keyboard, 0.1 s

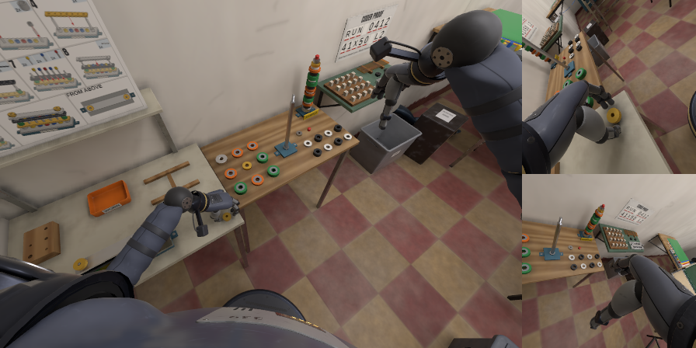R 294 333 432, 0 100 0, 18 0 98, 96, tips 15 -12 123, 21 106 124, 4 106 125, -13 107 122, -28 104 102. L -124 697 310, 0 100 0, -85 0 -53, 41, tips 15 -19 125, 24 -75 126, 6 -75 125, -10 -41 66, -22 -39 60. Base. Camera 1521, 0 82 57, 100 0 0

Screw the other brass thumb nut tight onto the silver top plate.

L> f2 x8 thumb 0 -5 -1 index 0 3 -1 middle 0 3 -1 ring 0 0 -1 little 1 0 -1
